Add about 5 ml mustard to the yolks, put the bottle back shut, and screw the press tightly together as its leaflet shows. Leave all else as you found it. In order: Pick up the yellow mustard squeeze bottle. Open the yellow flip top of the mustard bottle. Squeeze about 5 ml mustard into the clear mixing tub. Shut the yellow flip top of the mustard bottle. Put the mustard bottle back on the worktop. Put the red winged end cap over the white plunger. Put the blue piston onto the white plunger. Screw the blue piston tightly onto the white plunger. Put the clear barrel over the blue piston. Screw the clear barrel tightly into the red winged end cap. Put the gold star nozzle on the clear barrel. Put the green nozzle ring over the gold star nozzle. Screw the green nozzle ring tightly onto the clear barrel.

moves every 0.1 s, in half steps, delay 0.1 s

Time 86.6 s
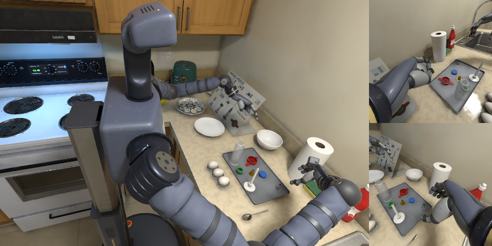C537 R623645371474586544570486570064t515507624i521586625m504586625r488587622l472589609e556635293 L590645461508586449401514509000t533422595i529391621m505460564r490463559l478462555e490637501

hold
hold
hold
hold
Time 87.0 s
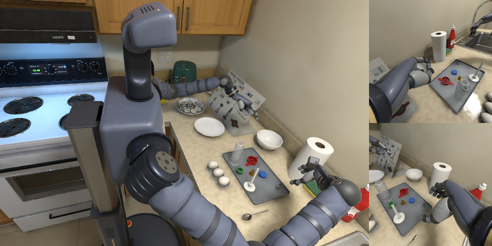C537 R623645371474586544570486570064t515507624i521586625m504586625r488587622l472589609e556635293 L590645461508586449401514509000t533422595i529391621m505460564r490463559l478462555e490637501

hold
hold
hold
hold
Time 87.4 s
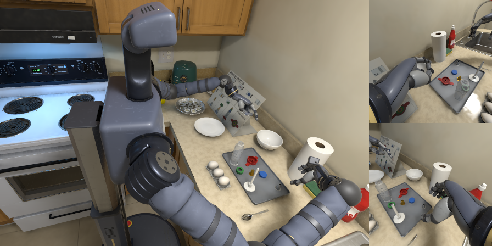C537 R623645371474586544570486570064t515507624i521586625m504586625r488587622l472589609e556635293 L590645461508586449401514509000t533422595i529391621m505460564r490463559l478462555e490637501

hold
hold
hold
hold
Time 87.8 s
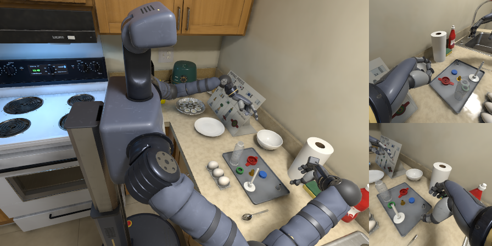C537 R623645371474586544570486570064t515507624i521586625m504586625r488587622l472589609e556635293 L590645461508586449401514509000t533422595i529391621m505460564r490463559l478462555e490637501

hold
hold
hold
hold
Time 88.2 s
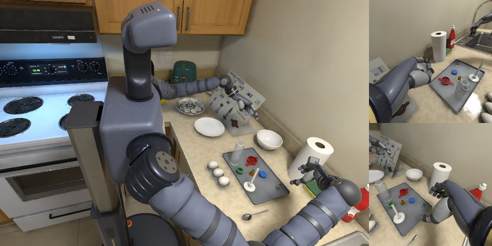C537 R623645371474586544570486570064t515507624i521586625m504586625r488587622l472589609e556635293 L590645461508586449401514509000t533422595i529391621m505460564r490463559l478462555e490637501

hold
hold
hold
hold
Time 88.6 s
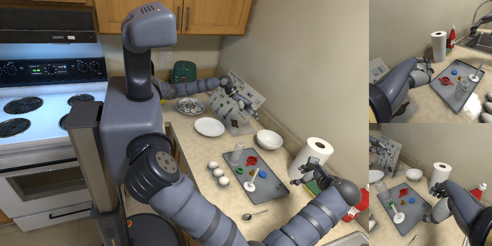C537 R623645371474586544570486570064t515507624i521586625m504586625r488587622l472589609e556635293 L590645461508586449401514509000t533422595i529391621m505460564r490463559l478462555e490637501

hold
hold
hold
hold
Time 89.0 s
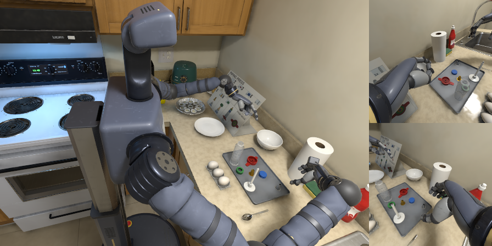C537 R623645371474586544570486570064t515507624i521586625m504586625r488587622l472589609e556635293 L590645461508586449401514509000t533422595i529391621m505460564r490463559l478462555e490637501

hold
hold
hold
hold
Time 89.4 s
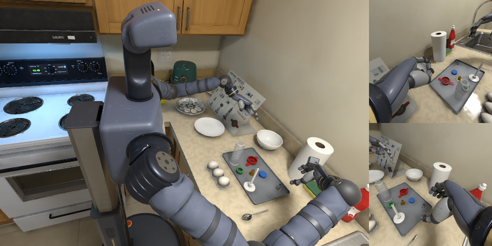C537 R623645371474586544570486570064t515507624i521586625m504586625r488587622l472589609e556635293 L590645461508586449401514509000t533422595i529391621m505460564r490463559l478462555e490637501

hold
hold
hold
hold
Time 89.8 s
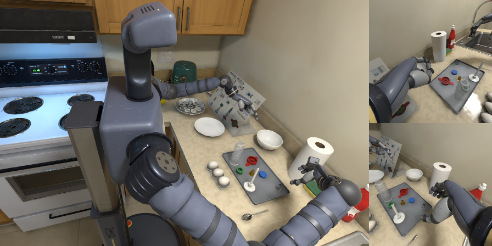C537 R623645371474586544570486570064t515507624i521586625m504586625r488587622l472589609e556635293 L590645461508586449401514509000t533422595i529391621m505460564r490463559l478462555e490637501

hold
hold
hold
hold
